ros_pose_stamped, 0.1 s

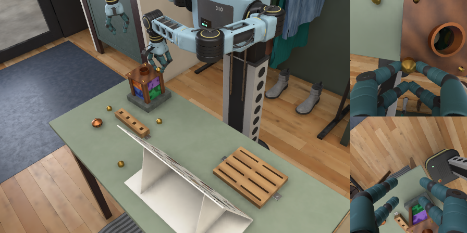R 343 -415 250, 0 0 -100, -87 50 0, 34, tips 18 -25 132, 19 26 131, -19 25 131, -19 -25 131. L 339 -115 164, -2 0 -100, 17 -99 0, 18, tips 18 17 130, 19 -17 131, -19 -6 127, -19 6 127. Base. Camera 988 817 895, -44 -59 -67, -75 66 -10
right_pose: {position: {x: 0.3427, y: -0.4153, z: 0.2503}, orientation: {x: -0.500, y: 0.866, z: 0.000, w: 0.000}}
right_gripper: {position: 0.0342}
right_thumb: {thumb_x: 0.0185, thumb_y: -0.0248, thumb_z: 0.1315}
right_index: {index_x: 0.0186, index_y: 0.0255, index_z: 0.1313}
right_middle: {middle_x: -0.0186, middle_y: 0.0250, middle_z: 0.1313}
right_ring: {ring_x: -0.0186, ring_y: -0.0249, ring_z: 0.1312}
left_pose: {position: {x: 0.3386, y: -0.1153, z: 0.1642}, orientation: {x: 0.996, y: 0.086, z: -0.010, w: 0.000}}
left_gripper: {position: 0.0179}
left_thumb: {thumb_x: 0.0184, thumb_y: 0.0170, thumb_z: 0.1304}
left_index: {index_x: 0.0186, index_y: -0.0171, index_z: 0.1309}
left_middle: {middle_x: -0.0186, middle_y: -0.0057, middle_z: 0.1270}
left_ring: {ring_x: -0.0186, ring_y: 0.0059, ring_z: 0.1270}
base: {forward: 0.0000, left: 0.0000, turn_left: 0.000}

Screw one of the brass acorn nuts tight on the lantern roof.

right_pose: {position: {x: 0.3426, y: -0.4154, z: 0.2503}, orientation: {x: -0.500, y: 0.866, z: 0.000, w: 0.000}}
right_gripper: {position: 0.0339}
right_index: {index_x: 0.0186, index_y: 0.0255, index_z: 0.1314}
right_middle: {middle_x: -0.0186, middle_y: 0.0255, middle_z: 0.1312}
right_ring: {ring_x: -0.0186, ring_y: -0.0252, ring_z: 0.1312}
left_pose: {position: {x: 0.3405, y: -0.1036, z: 0.1646}, orientation: {x: 0.965, y: -0.261, z: -0.010, w: -0.004}}
left_gripper: {position: 0.0029}
left_thumb: {thumb_x: 0.0184, thumb_y: 0.0038, thumb_z: 0.1257}
left_index: {index_x: 0.0186, index_y: 0.0041, index_z: 0.1221}
left_middle: {middle_x: -0.0186, middle_y: 0.0035, middle_z: 0.1222}
left_ring: {ring_x: -0.0186, ring_y: -0.0034, ring_z: 0.1222}
base: {forward: -0.0001, left: -0.0002, turn_left: 0.000}
